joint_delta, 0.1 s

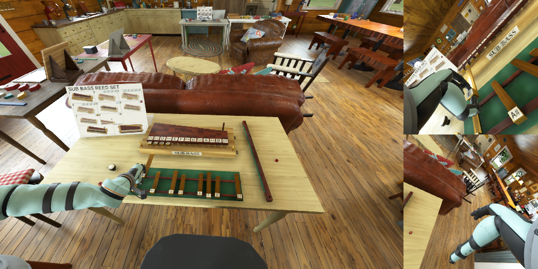R joints 103 100 -70 99 -130 108 -165, 452 -453 1309, 0 0 -100, 88 -48 0, 81, tips 13 -10 103, 18 89 104, 3 90 105. L joints 35 75 -76 130 15 -75 121, 383 278 876, 21 2 -98, -97 -7 -21, 6, tips 14 -25 90, 15 -50 92, 6 -37 53. Torso joints 319. Base. Camera 103 5 1450, 69 4 -73, 6 -100 0

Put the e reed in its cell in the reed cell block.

R500501500501501500500500 L533410509475561417495494t501493498i501506497m500500500 B500500500
